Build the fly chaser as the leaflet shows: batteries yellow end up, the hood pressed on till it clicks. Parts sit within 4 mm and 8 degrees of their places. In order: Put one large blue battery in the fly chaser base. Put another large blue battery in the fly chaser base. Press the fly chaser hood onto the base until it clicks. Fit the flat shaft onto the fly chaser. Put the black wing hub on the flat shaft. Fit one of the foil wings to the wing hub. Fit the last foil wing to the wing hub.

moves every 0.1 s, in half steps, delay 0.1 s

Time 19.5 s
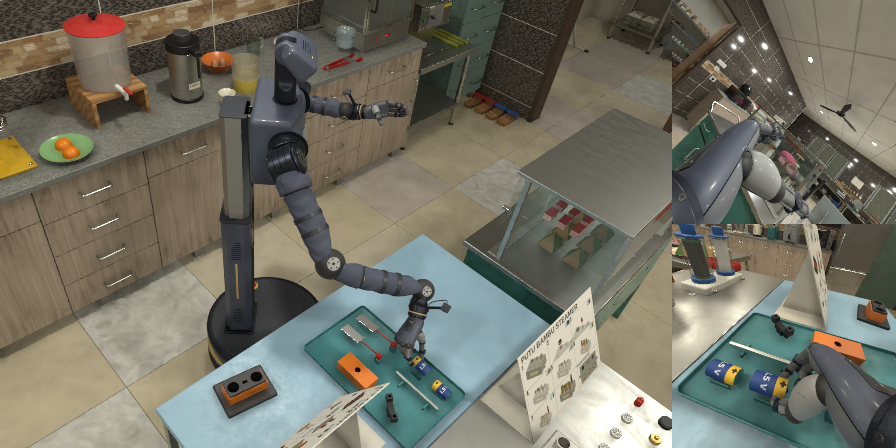C542 R601870507532588466428500431015t515525624i515566625m506543566r491541559l480537555e527810546 L583787732552492415421533448096t515512623i521394624m504394625r487393622l472396602e462799773

R500456500
R498460500
R500468500
R500482500
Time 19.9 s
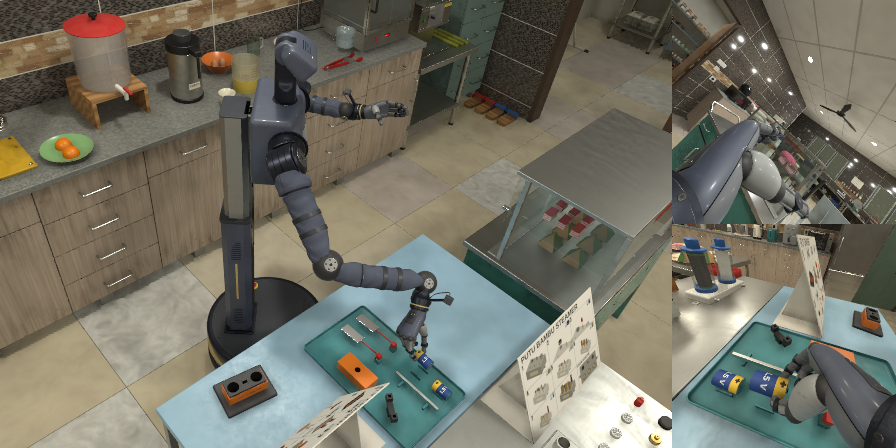C542 R601861507532588466428500431015t515525624i515566625m506543566r491541559l480537555e525808543 L583787732552492415421533448096t515512623i521394624m504394625r487393622l472396602e462799773

hold
hold
hold
R486494496504498502500
R468488492508498504500
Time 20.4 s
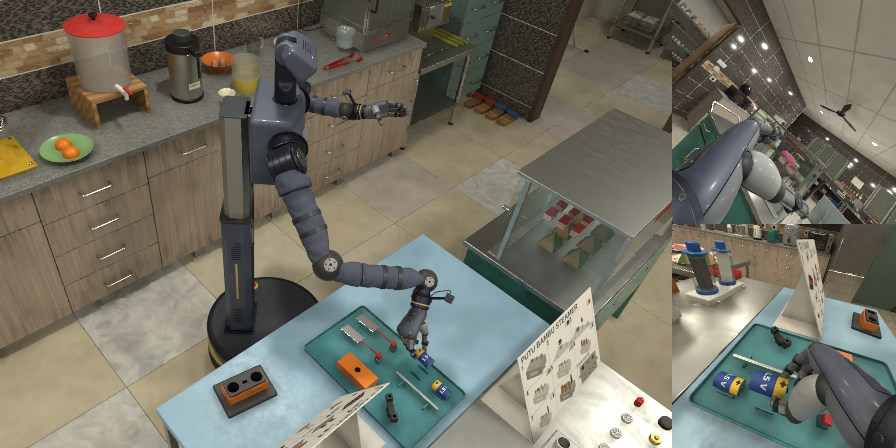C542 R601860507532588466428500431015t515525624i515566625m506543566r491541559l480537555e525807542 L583787732552492415421533448096t515512623i521394624m504394625r487393622l472396602e462799773

R450482486512496508500
R434480481518494512500e446476452
R420478475522494514500e434468445
R412476469522494516500e430460445
